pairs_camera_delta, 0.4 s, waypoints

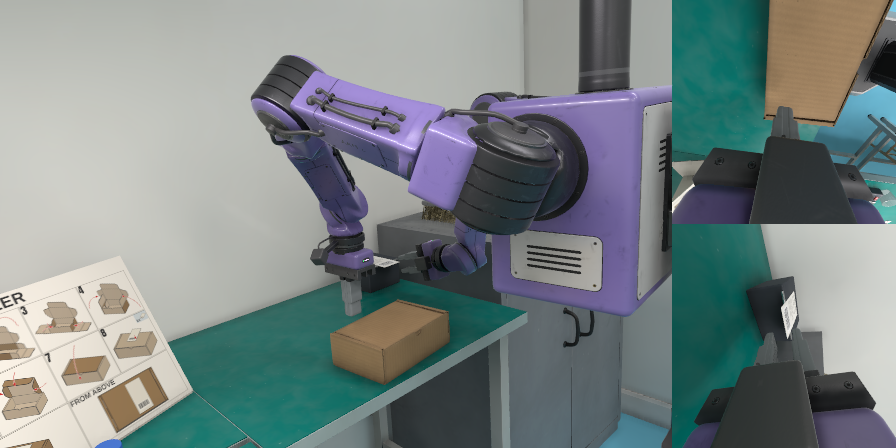R 189 106 1402, -59 15 80, -25 -97 -1, 25. L 34 168 1037, 9 97 21, 67 10 -74, 0. Base. Camera 504, -9 -97 -21

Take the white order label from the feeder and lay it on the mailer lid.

R: position x=-18 y=+3 z=+21 | L: position x=+0 y=+0 z=+0 | base forward=+0 left=+0 turn_left=+0.0
